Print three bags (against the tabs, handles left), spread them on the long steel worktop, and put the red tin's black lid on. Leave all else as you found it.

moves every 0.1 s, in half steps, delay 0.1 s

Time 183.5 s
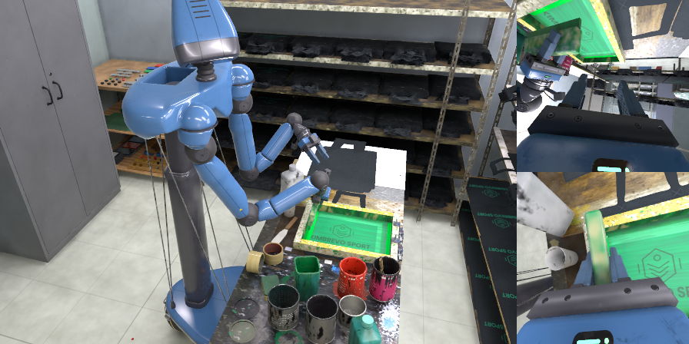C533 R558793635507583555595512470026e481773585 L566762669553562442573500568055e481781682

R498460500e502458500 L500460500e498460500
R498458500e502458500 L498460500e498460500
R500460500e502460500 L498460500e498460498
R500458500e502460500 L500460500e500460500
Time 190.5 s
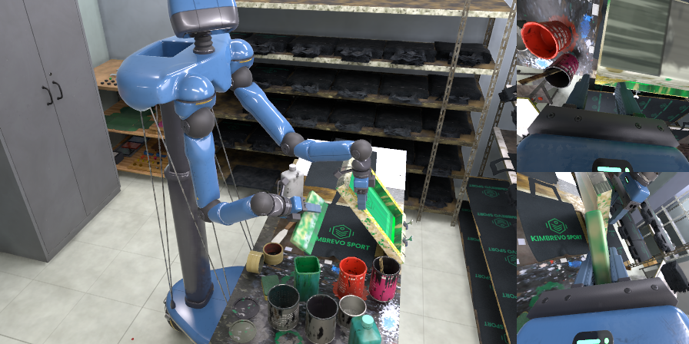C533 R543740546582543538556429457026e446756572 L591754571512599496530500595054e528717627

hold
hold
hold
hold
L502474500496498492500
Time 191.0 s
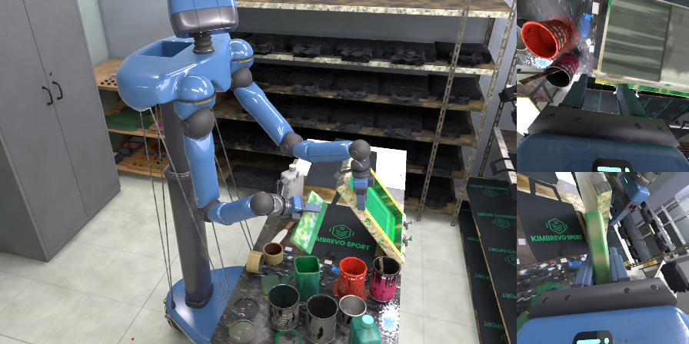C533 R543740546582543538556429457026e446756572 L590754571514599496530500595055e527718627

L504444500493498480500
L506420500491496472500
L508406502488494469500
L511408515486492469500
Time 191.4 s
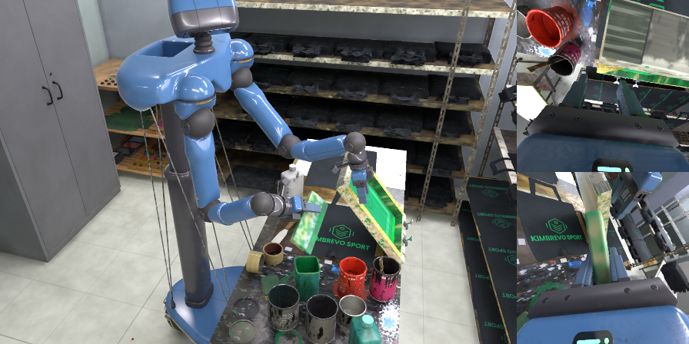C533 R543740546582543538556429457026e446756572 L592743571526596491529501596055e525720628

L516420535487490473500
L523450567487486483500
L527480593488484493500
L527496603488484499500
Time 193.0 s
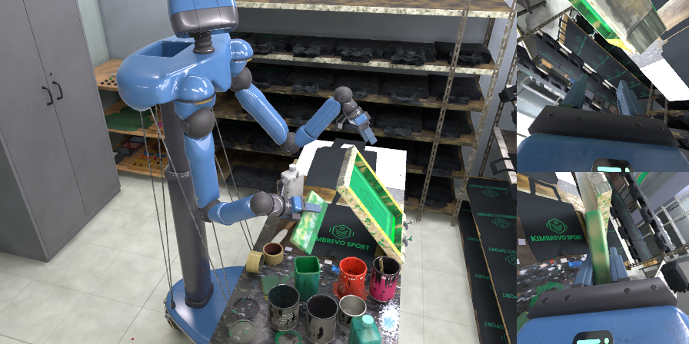C533 R543740546582543538556429457026e446756572 L613725647555582481485532594055e528737668

L525510601490480503539
L521526597490476505500
L513544589490472509500
L504564570493470514500
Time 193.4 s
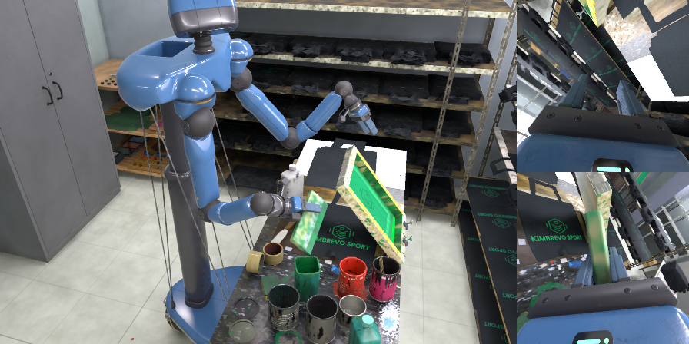C533 R543740546582543538556429457026e446756572 L618728670556581483470539587055e529737679

L494580548497470518500
L487590529499472520500
L485594517501472522500
L481598511501472522500
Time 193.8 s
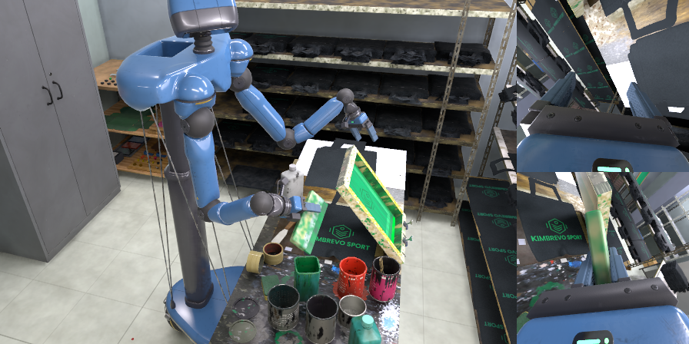C533 R543740546582543538556429457026e446756572 L618745682548587492446537576094e525740682

L480598509501472522500
L480598507499472524500
L480596507499472522500
L478596509501472522500
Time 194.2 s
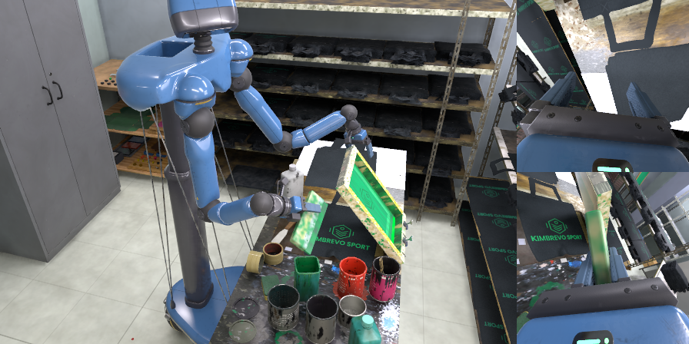C533 R543740546582543538556429457026e446756572 L614768684532595501426525562094e521742681

L478596509501472524500
L480594507499472522500
L480592505499474522500
L482576505499478518500
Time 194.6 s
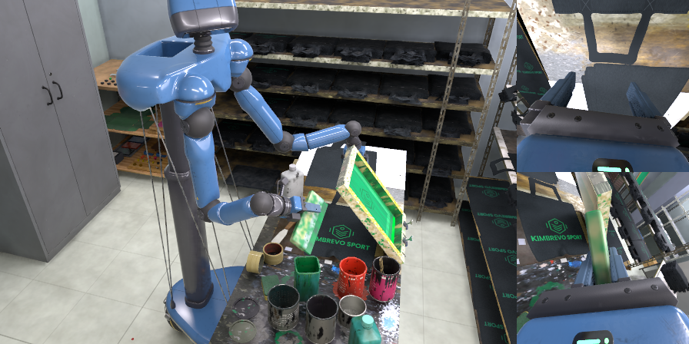C533 R543740546582543538556429457026e446756572 L609790686514599506411510544094e522742680

L488554505501484512500
L494528502500492506500
L496506500500498502500
L498498500
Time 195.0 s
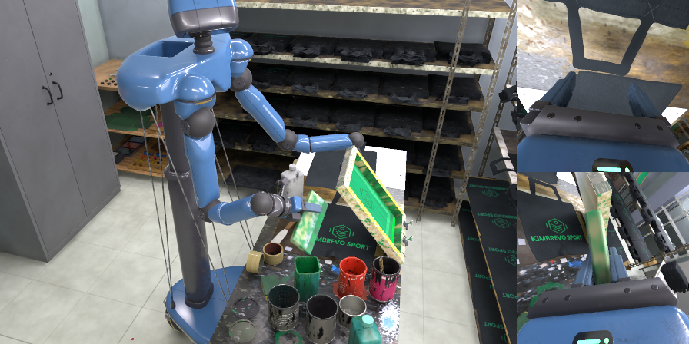C533 R543740546582543538556429457026e446756572 L607803686502600507405500532094e525740680

hold
hold
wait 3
L502498500
hold
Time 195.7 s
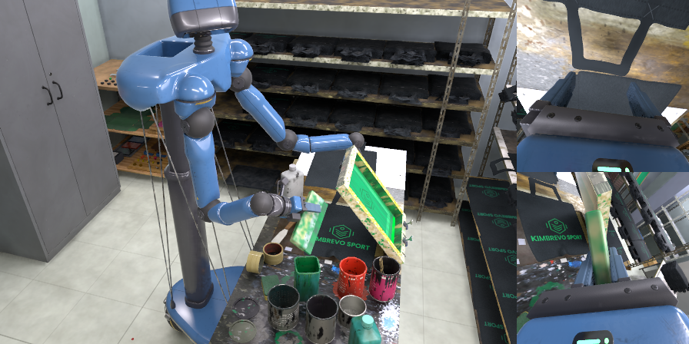C533 R543740546582543538556429457026e446756572 L607803686502600507405500532094e525740680

hold
hold
L500528500
L500560498500498500500
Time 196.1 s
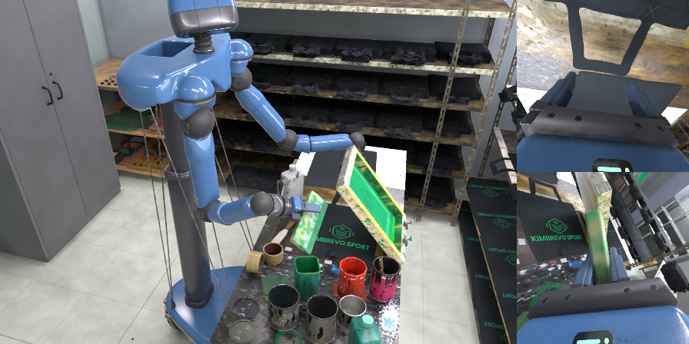C533 R543740546582543538556429457026e446756572 L607803686503600507405500532094e526740680

L500578496498496500500
L502580496498496500500
L500564498
L500538500
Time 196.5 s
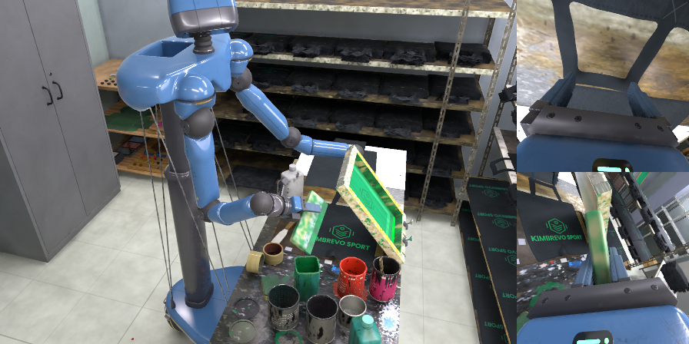C533 R543740546582543538556429457026e446756572 L607820686501600506405499530094e530737680

L500516500
L498506500
hold
L498506500500500500490
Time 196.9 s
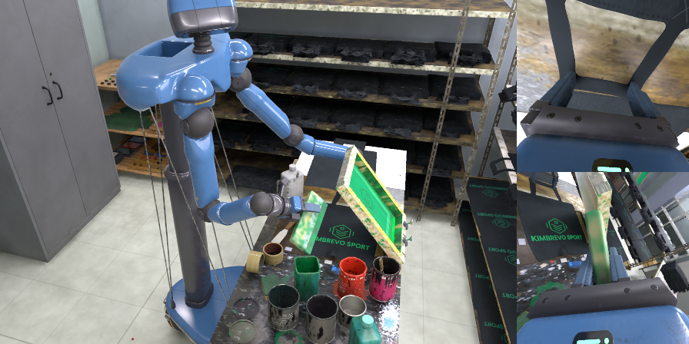C533 R543740546582543538556429457026e446756572 L607823686502600506405500530094e532734680

L498506500500500500490
L496506500500500500490
hold
hold
L498506500500500500490
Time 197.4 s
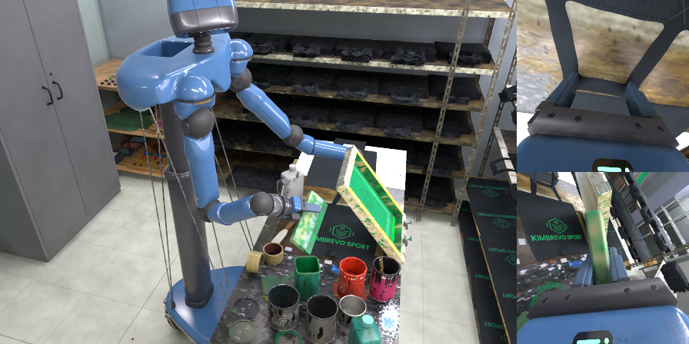C533 R543740546582543538556429457026e446756572 L607823685502600506405500530084e532735680

L498506502500500500490
L498506502500500500490
hold
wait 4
L498504500502500500490
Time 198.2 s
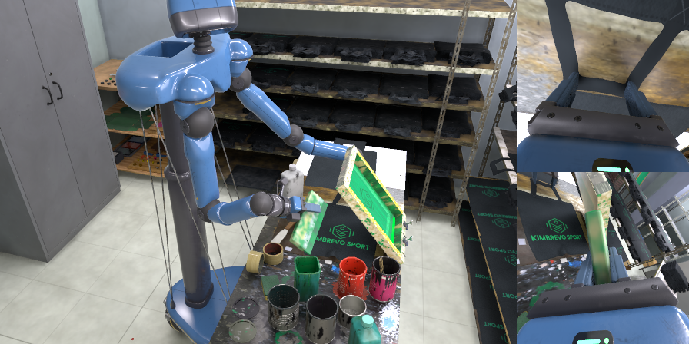C533 R543740546582543538556429457026e446756572 L607823686502600506405500530078e532734680

L498504500500500500490
L498506500500500500490
L498506500500500500490
L498506500500500500490
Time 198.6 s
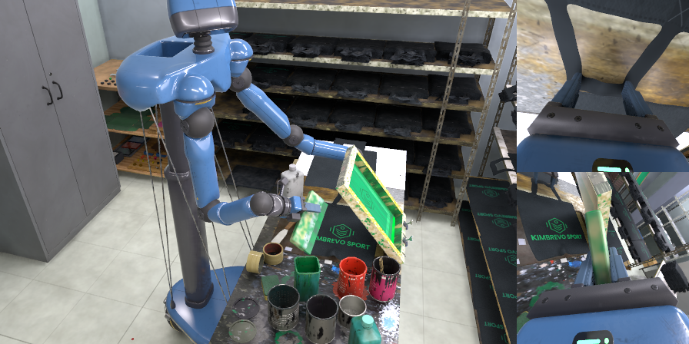C533 R543740546582543538556429457026e446756572 L607823686502600506405500530070e532735680

L498506502500500500490
L498506502500500500490
L498506502500500500490
L498504500500500500490
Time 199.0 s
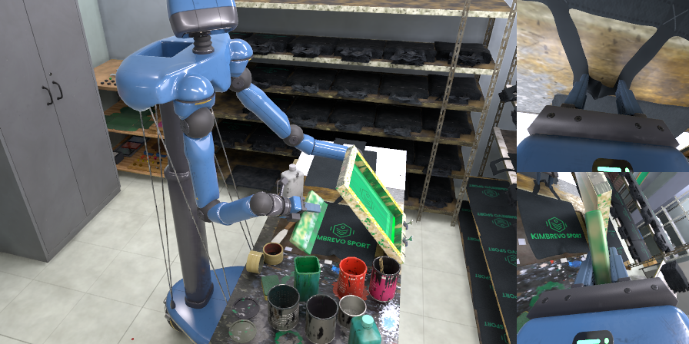C533 R543740546582543538556429457026e446756572 L607823686502600506405500530050e532734680

L498504500500500500490
L498506500502500500490
L498506500502500500490
L498506500500500500490
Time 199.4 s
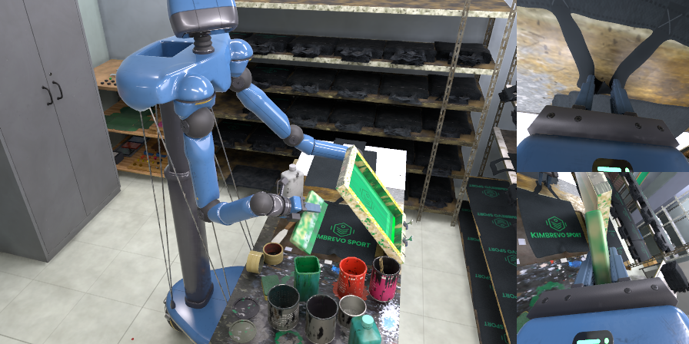C533 R543740546582543538556429457026e446756572 L607823686502600507405500530031e532735680

L498506502500500500490
L498506502500500500490
L498506502500500500492
L498506500500500500494
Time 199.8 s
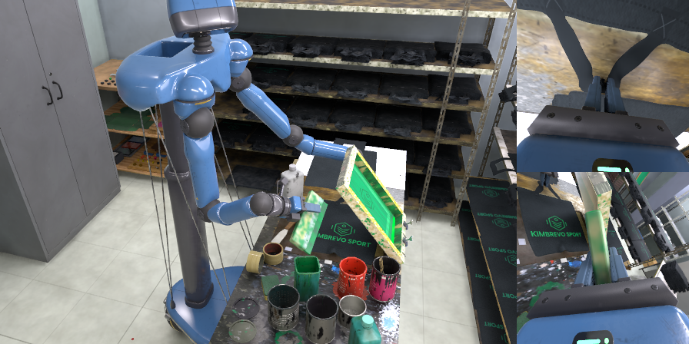C533 R543740546582543538556429457026e446756572 L607823686502600507405500530012e532735680

hold
hold
hold
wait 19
L500476508504500500500
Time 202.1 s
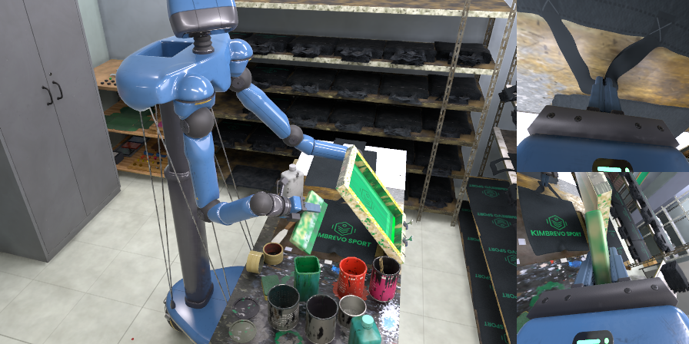C533 R543740546582543538556429457026e446756572 L607823686502600507405500530004e532735680

L501446516510500497500
L503418524514500495495
L501400528516500495500
L501392528518500495500
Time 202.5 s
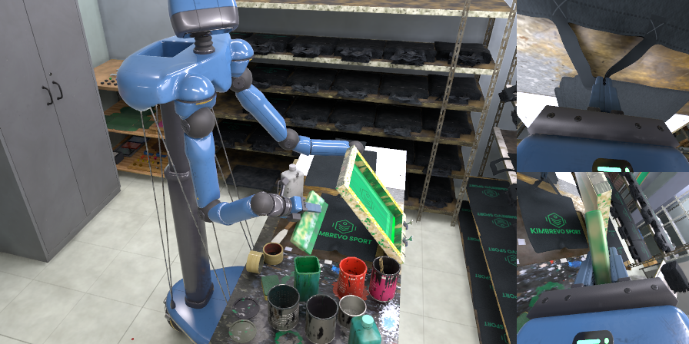C533 R543740546582543538556429457026e446756572 L608810689504599514405500530003e527739680

L501394528520500495500
L504394530522502493500
R500498502500500500500 L504392532524504493500
R499494516508498498500 L502392532526504493500
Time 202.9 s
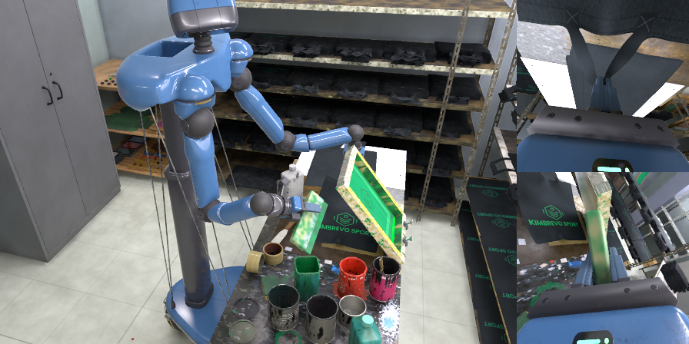C533 R543740546582543538556429457026e446756572 L609786696510595529405501532002e524741679

R498488532516496493500 L502392530526504491500
R496484542520496493500 L502390530528504491500
R496482546524494491500 L502390530528506491500
R496482546524494491500 L501390528528506491500
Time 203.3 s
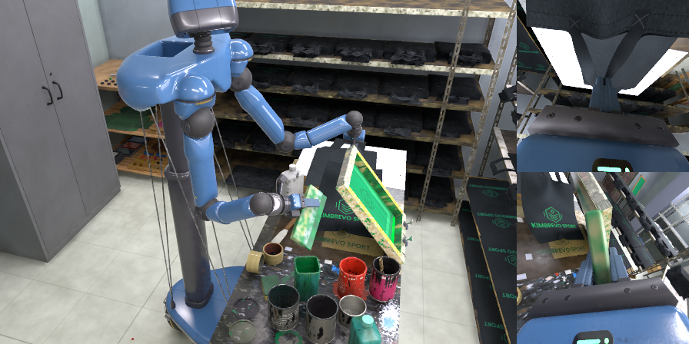C533 R543737554583534545554433450026e443756574 L609762702518587546406501535002e524741677

R496484544524494491500 L501392528528506491500
R496482544524494491500 L503392526527508489500
R496482544524494491500 L503390524525510489500
R496480544524494491500 L503390524525510487500
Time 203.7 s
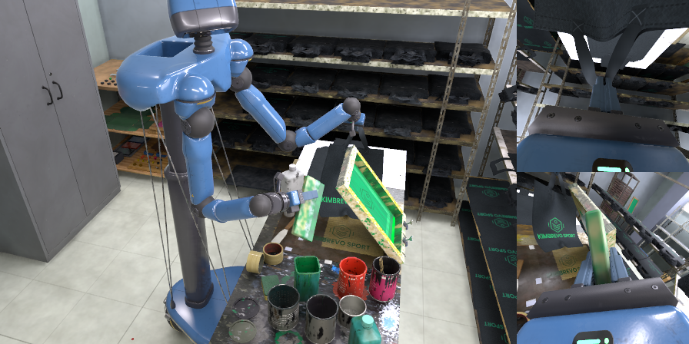C533 R542734564582518554552439440026e439756578 L610738708528574561409501541002e526739676

R496482544524496491500 L503390522525510487500
R496482544524496491500 L503390520525512487500
R494482544524494491500 L505388520523512487500
R494482542524494491500 L501390518523512487500
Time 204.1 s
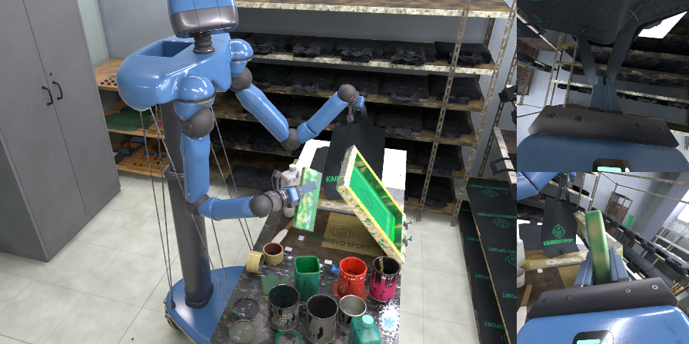C533 R542730574581502559551448431026e433755582 L611713713541558571413501549002e530736675

R496482542524494491500 L497390514523514487500
R496482544524494491500 L491390510521514487500
R494480542522494491500 L482390507519514485500
R494484538520496491500 L474394501519516485500
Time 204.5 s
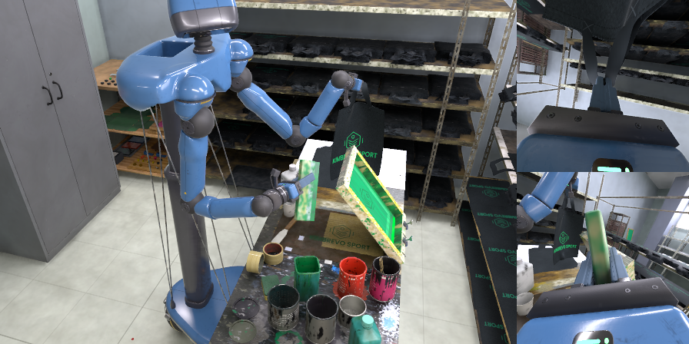C533 R541726583578485561551458425026e427755584 L609689715553541574419501558002e535732675

R496486530518496493500 L470394496519516485500
R497492516 L463398490515518485500
L457400486513518485500
R500498500500500500500 L455402486513518487500
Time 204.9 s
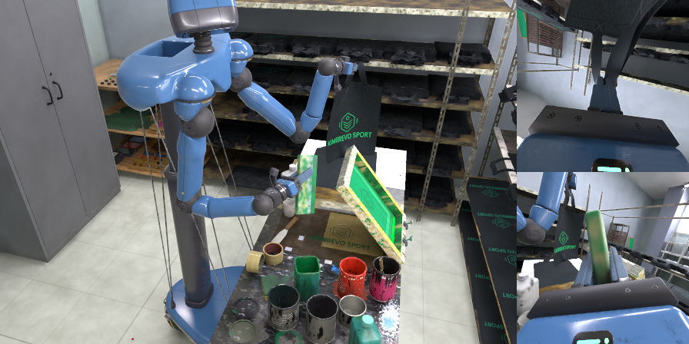C533 R540724589576476561551463422026e424754583 L602666714567525570427502569002e539728674

L453402484513518487500
L453402484513518487500
L455406486513518487500
L461422488511514487500
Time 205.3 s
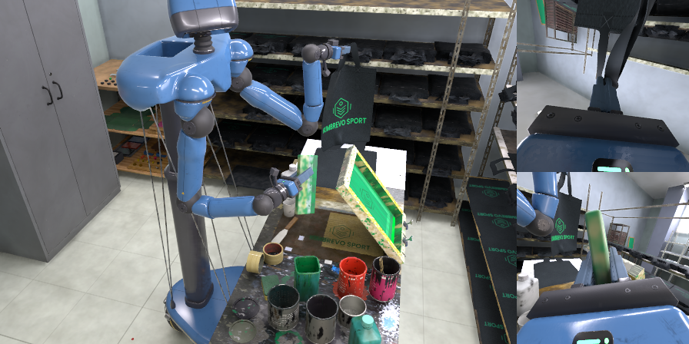C533 R540724589576476561551464422026e424754583 L592644710578511562438501578002e547719674

L470442492508510492500
L486470495504506496500
L496490500
hold
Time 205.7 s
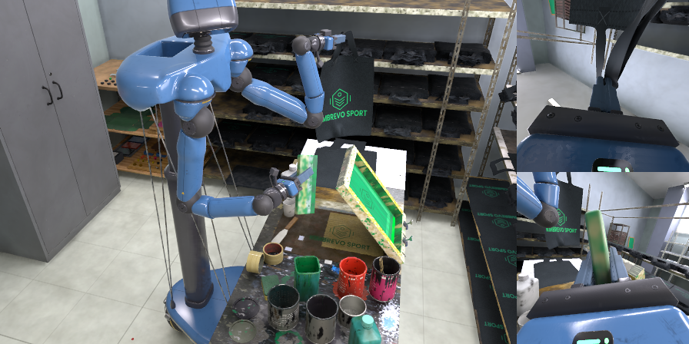C533 R540724589576476561551464422026e424754583 L587633709582504557443500582002e553710675

hold
L500500500
hold
hold
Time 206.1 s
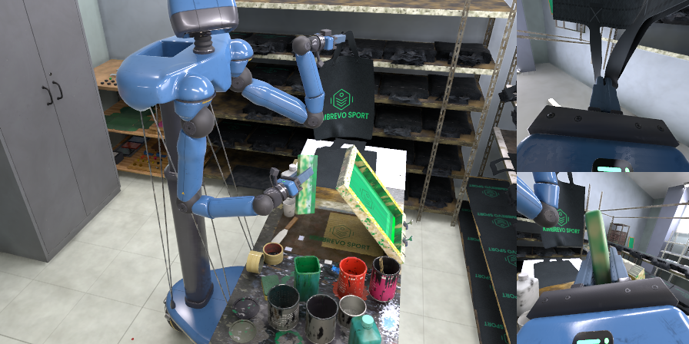C533 R541724589576476561551464422026e424754583 L587633709582504557443500582002e553710675

hold
hold
hold
hold
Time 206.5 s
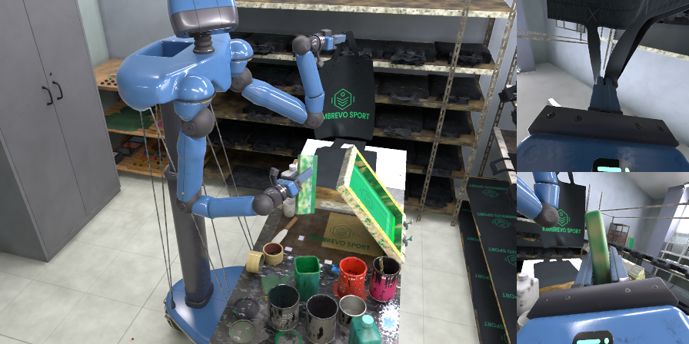C533 R540724589576476561551464422026e424754583 L587634709582504557443500582002e553710675

hold
hold
hold
hold
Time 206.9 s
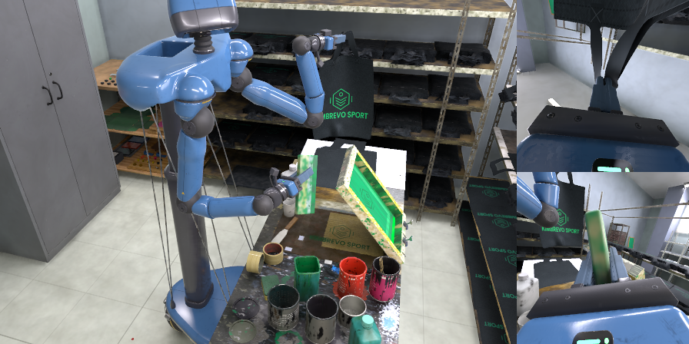C533 R540724589576476561551464422026e424754583 L587634709582504557443500582002e553710675

hold
hold
hold
hold
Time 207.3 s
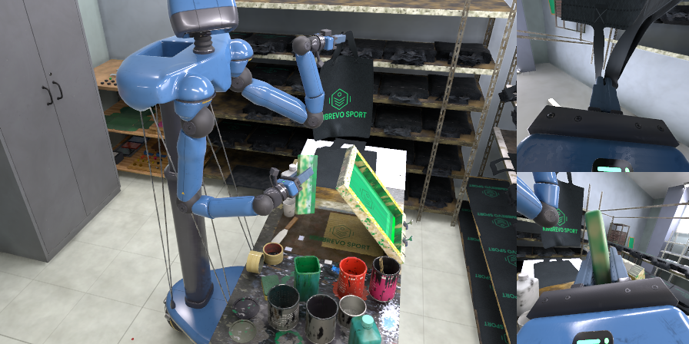C533 R540724589576476561551464422026e424754583 L587634709582504557443500582002e553710675

hold
B494498497
B484495492
R494498500500500498500 B472491487
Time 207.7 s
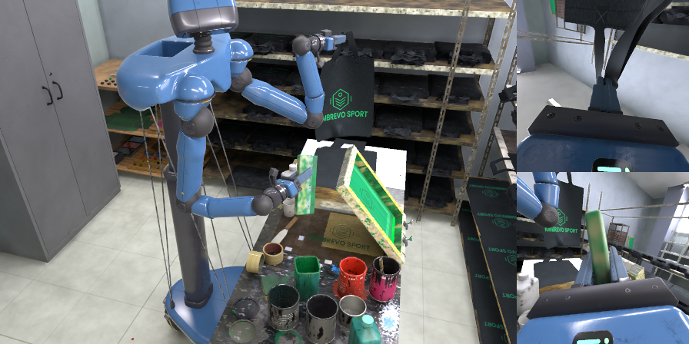C533 R539724588576476560551464422026e423754583 L587634708582504556444500583002e552710674

B462488482
B453485478
B446484475
B442483473
